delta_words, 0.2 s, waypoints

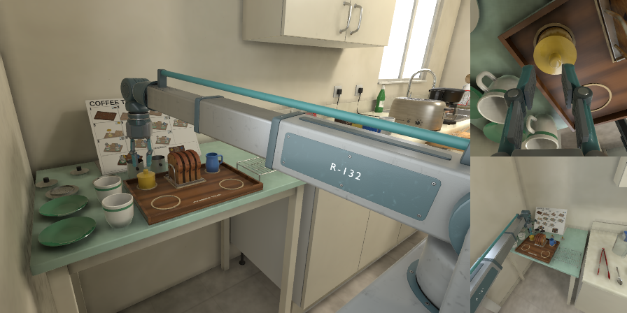R -300 299 804, -2 100 -2, 99 3 13, 30. Base. Camera 398, 0 33 95, 100 -1 0

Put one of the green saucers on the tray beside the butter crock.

R left 39 up 41 near 12 tipnear 7 ccw 13 tipleft 7 B500500500
